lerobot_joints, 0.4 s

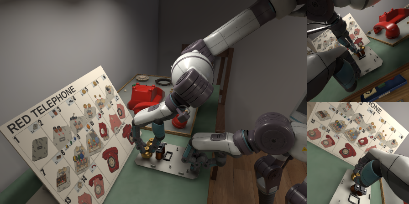R joints 66 20 -68 91 12 -101 94, 743 -30 52, 3 -4 -100, 78 -62 5, 9, tips 19 41 153, 34 68 154, 9 74 154. L joints 34 40 -41 113 35 -45 10, 624 79 24, 20 -18 -96, -75 60 -27, 0, tips 30 -54 100, 25 -63 154, 8 -54 93. Torso joints 523. Base. Camera 925 522 503, -31 -84 -44, -94 34 1
{"right_j1.pos": 66.2, "right_j2.pos": 19.9, "right_j3.pos": -67.6, "right_j4.pos": 91.5, "right_j5.pos": 12.4, "right_j6.pos": -101.4, "right_j7.pos": 93.8, "right_grip.pos": 7, "right_thumb_x.pos": 18.8, "right_thumb_y.pos": 41.4, "right_thumb_z.pos": 153.1, "right_index_x.pos": 34.2, "right_index_y.pos": 67.8, "right_index_z.pos": 154.4, "right_middle_x.pos": 9.3, "right_middle_y.pos": 73.5, "right_middle_z.pos": 154.3, "left_j1.pos": 34.4, "left_j2.pos": 40.4, "left_j3.pos": -41.1, "left_j4.pos": 112.7, "left_j5.pos": 34.8, "left_j6.pos": -44.6, "left_j7.pos": 9.9, "left_grip.pos": 0, "left_thumb_x.pos": 29.6, "left_thumb_y.pos": -54.2, "left_thumb_z.pos": 99.9, "left_index_x.pos": 25.3, "left_index_y.pos": -62.6, "left_index_z.pos": 154.4, "left_middle_x.pos": 8.4, "left_middle_y.pos": -54.0, "left_middle_z.pos": 93.3, "t1.pos": 522.6, "forward.pos": 0.0, "left.pos": 0.0, "turn_left.pos": 0.0}

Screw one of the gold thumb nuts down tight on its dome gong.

{"right_j1.pos": 68.5, "right_j2.pos": 29.4, "right_j3.pos": -71.5, "right_j4.pos": 98.1, "right_j5.pos": 20.6, "right_j6.pos": -78.3, "right_j7.pos": 71.1, "right_grip.pos": 17, "right_thumb_x.pos": 20.3, "right_thumb_y.pos": 37.4, "right_thumb_z.pos": 153.1, "right_index_x.pos": 33.4, "right_index_y.pos": 77.2, "right_index_z.pos": 154.3, "right_middle_x.pos": 9.2, "right_middle_y.pos": 79.5, "right_middle_z.pos": 153.8, "left_j1.pos": 34.4, "left_j2.pos": 40.1, "left_j3.pos": -41.5, "left_j4.pos": 111.8, "left_j5.pos": 34.6, "left_j6.pos": -44.6, "left_j7.pos": 9.6, "left_grip.pos": 0, "left_thumb_x.pos": 29.6, "left_thumb_y.pos": -55.1, "left_thumb_z.pos": 100.1, "left_index_x.pos": 24.4, "left_index_y.pos": -68.2, "left_index_z.pos": 155.3, "left_middle_x.pos": 8.3, "left_middle_y.pos": -54.0, "left_middle_z.pos": 93.2, "t1.pos": 523.3, "forward.pos": 0.0, "left.pos": 0.3, "turn_left.pos": 0.0}
